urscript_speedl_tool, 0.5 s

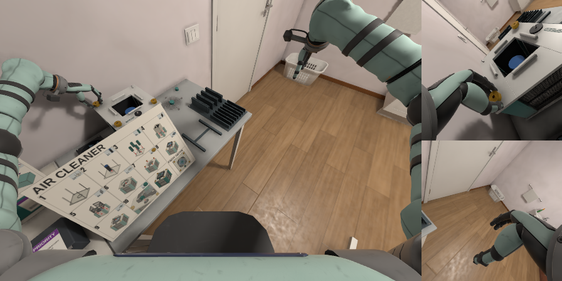R 322 295 518, 0 100 -3, 54 3 84, 69, tips 12 -2 104, 18 80 105, 3 80 105. L -499 428 491, 0 100 0, -57 0 -82, 21, tips 13 -22 104, 18 -56 106, 3 -56 105. Base. Head 0 52. Camera 620, 0 82 57, 100 0 0

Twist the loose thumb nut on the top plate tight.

speedl(in_tool([0.000, 0.000, 0.000, 0.00, 0.00, 0.00]), a=5) # right
rq_move(38) # right
set_thumb([0.000, 0.000, 0.000]) # right
set_index([0.000, 0.000, 0.000]) # right
set_middle([0.000, 0.000, 0.000]) # right
speedl(in_tool([0.000, 0.000, 0.000, 0.00, 0.00, 0.00]), a=5) # left
rq_move(146) # left
set_thumb([0.000, 0.013, 0.000]) # left
set_index([0.000, -0.015, -0.001]) # left
set_middle([0.000, -0.013, 0.000]) # left
set_base([0.000, 0.000, 0.000])
set_head([0.00, 0.00])
